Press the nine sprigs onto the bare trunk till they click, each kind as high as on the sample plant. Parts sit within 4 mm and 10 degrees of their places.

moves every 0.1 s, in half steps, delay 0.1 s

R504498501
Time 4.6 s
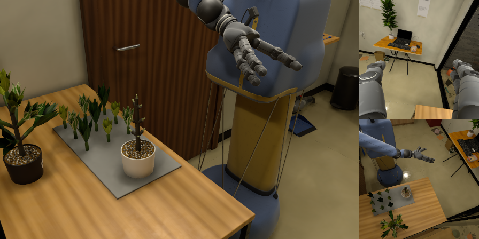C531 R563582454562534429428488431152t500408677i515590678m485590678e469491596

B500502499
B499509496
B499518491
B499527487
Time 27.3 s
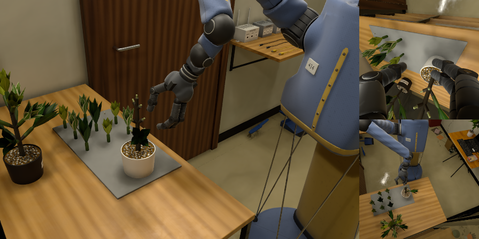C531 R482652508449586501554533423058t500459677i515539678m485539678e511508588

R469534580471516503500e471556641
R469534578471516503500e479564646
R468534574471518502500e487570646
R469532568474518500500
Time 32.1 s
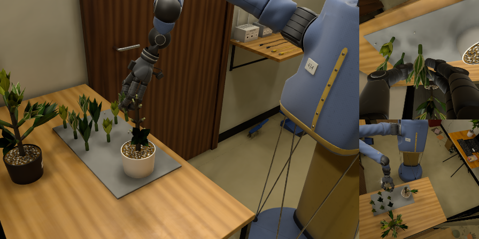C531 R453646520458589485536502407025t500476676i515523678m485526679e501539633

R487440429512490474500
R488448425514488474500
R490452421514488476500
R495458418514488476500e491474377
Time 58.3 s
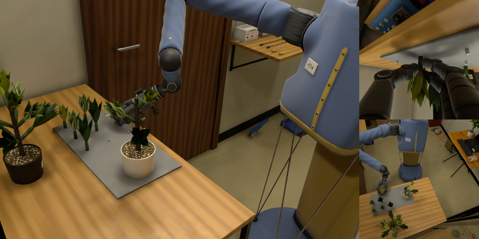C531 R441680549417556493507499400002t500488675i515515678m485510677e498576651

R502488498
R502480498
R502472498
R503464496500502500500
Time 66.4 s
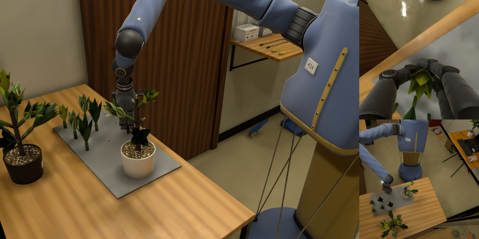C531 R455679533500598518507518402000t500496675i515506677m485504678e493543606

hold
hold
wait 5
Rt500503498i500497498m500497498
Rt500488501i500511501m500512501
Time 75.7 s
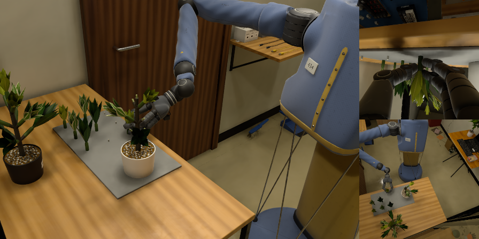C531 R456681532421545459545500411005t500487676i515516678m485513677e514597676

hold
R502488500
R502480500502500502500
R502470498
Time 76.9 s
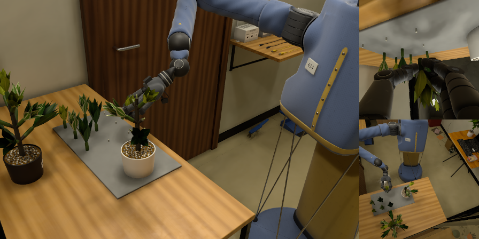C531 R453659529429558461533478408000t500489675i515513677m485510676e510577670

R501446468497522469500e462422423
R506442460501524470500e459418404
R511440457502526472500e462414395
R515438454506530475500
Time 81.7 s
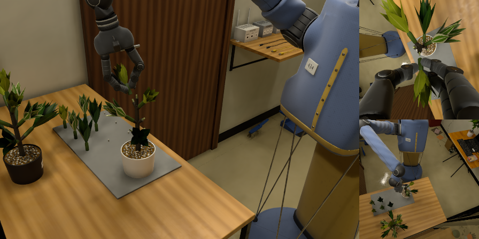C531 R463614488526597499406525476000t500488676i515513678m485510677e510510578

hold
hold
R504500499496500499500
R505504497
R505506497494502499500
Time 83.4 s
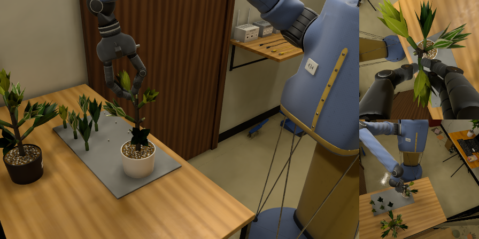C531 R466618486527596494406525476000t500488676i515513678m485510677e506516583

R505498497
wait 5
R505498497
hold
Ri500491496
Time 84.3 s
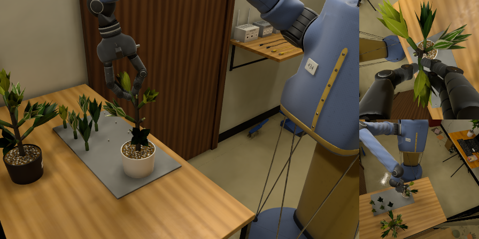C531 R466618485527596494406525476000t500488676i515512677m485510677e506516583

Rt500507497i500490495m500498499
Rt500508497i500489495m500497499
Rt500516492i500483492m500491496
R504500499t500519491i500482492m500489496
R504502499t500518491m500491496
Rt500519490i500481491m500491496
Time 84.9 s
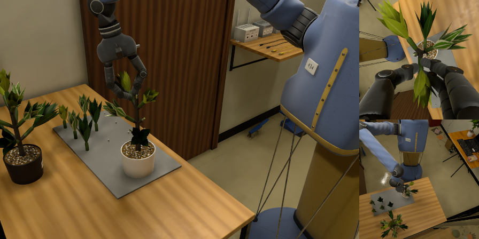C531 R466619485527596494406525476000t500489675i515512677m485507676e506516583

R505504497t500522489i500478490m500489495
R505506497t500524486i500476488m500487494
R505508497t500525486i500475488
R504510499
R504512499
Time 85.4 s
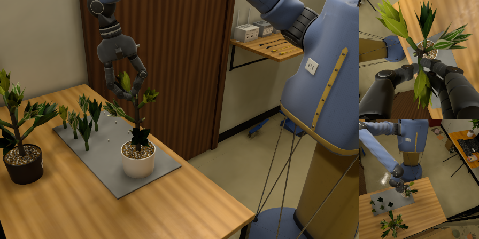C531 R466619485527596493406525476000t500490675i515512677m485506676e505516583

R505514497
R505516497t500526485i500478490m500484492
R507518497
R507520497
R505522497
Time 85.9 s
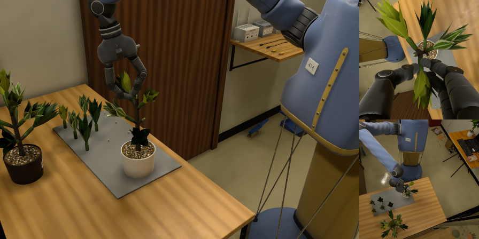C531 R466619485527596493406525476000t500490675i515511676m485505674e505517584

R504524499
Re494508497
hold
hold
hold
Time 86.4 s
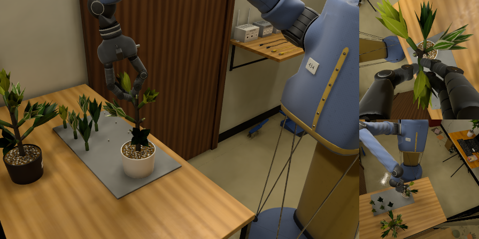C531 R466619485527596493406525476000t500490675i515511676m485504674e505516583

R504510499t500514494i500489496m500493497
R502500500t500501500i500499500m500499500
R502500500t500499500i500501500m500501500
R504500501t500498499i500503500m500502499
Rt500498499i500504500m500504499
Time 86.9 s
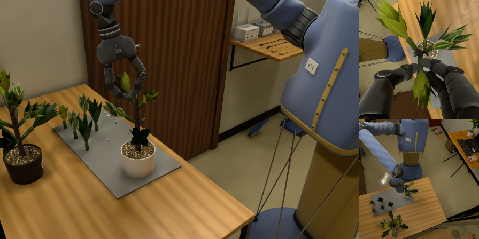C531 R466619485528596494406525476000t500486675i515512676m485506675e505516583

Rt500494500i500508501m500510501
Rt500492501i500509502m500514503
Rm500511503
R501490492t500497501i500502501
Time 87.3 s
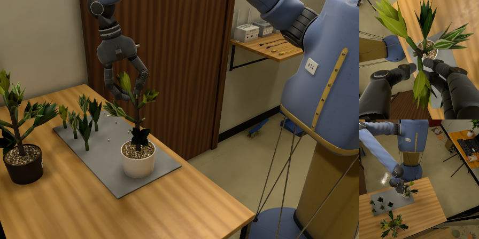C531 R466620485527596494406525476016t500480675i515521677m485517676e505516583

R495476481500498502500t500499501
R488460476501490506500t500490501i500508500m500511501
R485444477502480512500t500482500i500517500m500519501
R485436490501474518500t500483500i500517500e545446457
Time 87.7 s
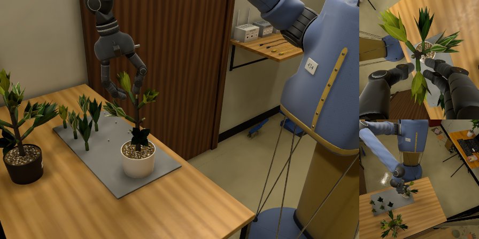C531 R463614482525597495407522471030t500473677i515526678m485525678e510510575

R486434510500472522500i500511500m500511500e549442484
R487438532500472522500
R489448545499472522500
R487460555499472522500
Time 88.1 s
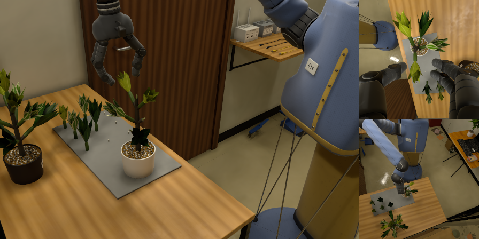C531 R459600486510600499413508452058t500459677i515539678m485539678e520498579

R486474561500472522500
R484492562500472524500e505494572
R482512564502472523500e494508576
R479534566505474521500e480526574
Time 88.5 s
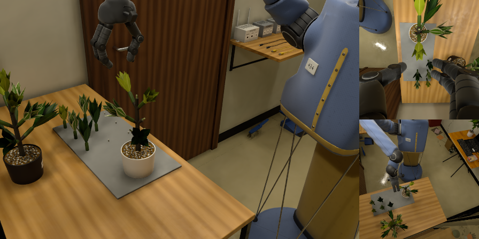C531 R455597499492600499425493434058t500459677i515540678m485540678e523495595

R478552561507474521500e473540571
R481566556507474521500e472540562
R486572548507474519500e466552559
R489578545509474520500e466552549
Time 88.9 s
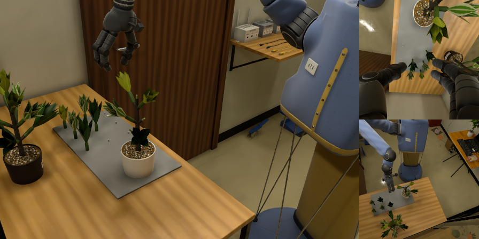C531 R449609513477597500442486419058t500459677i515540678m485540678e517504610

R491582543511474518500e471546540
R496580538511474518500e465560543
R498580536511474518500e467562543
R496582538509474518500e467568543
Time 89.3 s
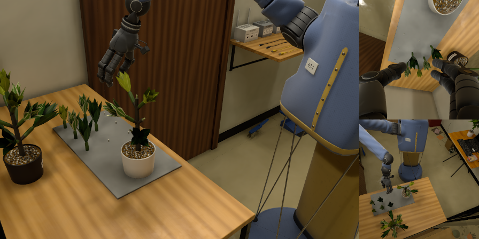C531 R447628522464593501462487409058t500459677i515540678m485540678e510515619

R497580534509472518500e466574547
R497580532511472518500e464584545
R495576530511472518500e467586543
R492574527512472516500e475574541
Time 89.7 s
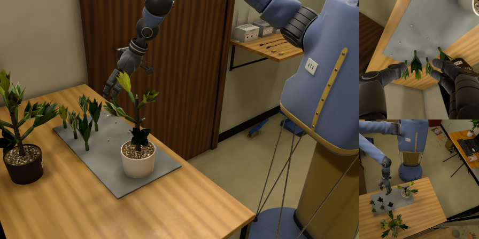C531 R445646530452587500484491402058t500459677i515540678m485540678e503532629

R488570524510472516500e479582545
R485562520508474515500e480594551
R479550515506478513500e484594550
R474534508505484509500e490572539
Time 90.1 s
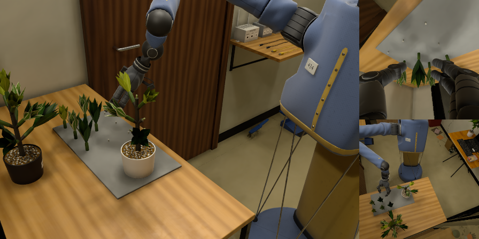C531 R441661535443582495505498400058t500459677i515540678m485540678e499549638

R475518502503490507500e494544523
R484506497501494504500
hold
R502498500
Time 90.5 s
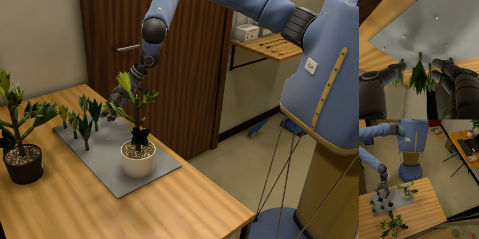C531 R436666536440580493512500401058t500459677i515540678m485540678e498554640

hold
hold
R490500496
R481502495
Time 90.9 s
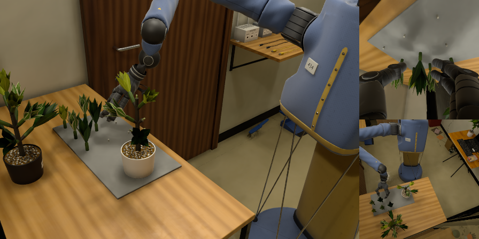C531 R435666536440580493512500401058t500459677i515540678m485540678e498555641

R474502496
R472502496500498500500t500504500i500496500m500496500
R472502496t500505500i500495500m500495500
R472502496t500505500i500495500m500495500e497506495
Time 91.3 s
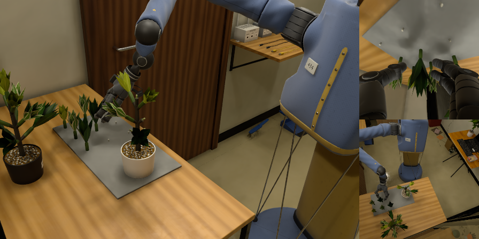C531 R429667535440580492513500401055t500461677i515538678m485538678e497557640

R478502497t500505500i500495500m500495500
R485498496t500505500i500495500m500495500
R494496497t500503500i500498500m500498500
Rt500510497i500492498m500492498
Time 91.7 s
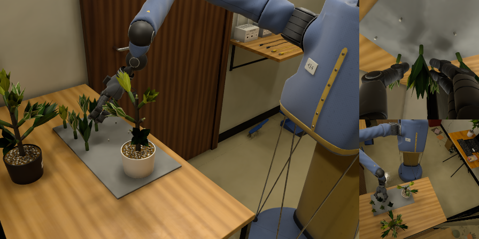C531 R424668534440580492513500401043t500467677i515532678m485532678e497557638

Rt500503499i500498499m500497499
Rt500509498i500493499m500492499
Rt500501502i500497501m500497501
Rt500498502m500497501
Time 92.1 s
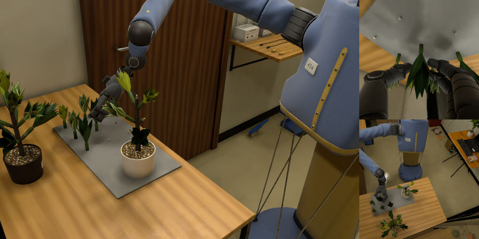C531 R424668534440580492513500401030t500474675i515527677m485526677e497557639

Rt500503499i500498499m500497499
Rt500514495i500492497m500491497
Rt500522491i500485495m500485495
Ri500485495m500485495
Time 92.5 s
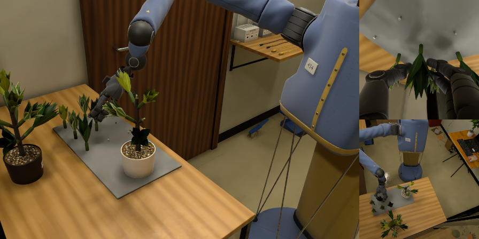C531 R424668534440580492513500401026t500476675i515525677m485524677e497557639

Rt500519493i500482495m500483495
Ri500482494
hold
Rt500519493i500482495m500484495
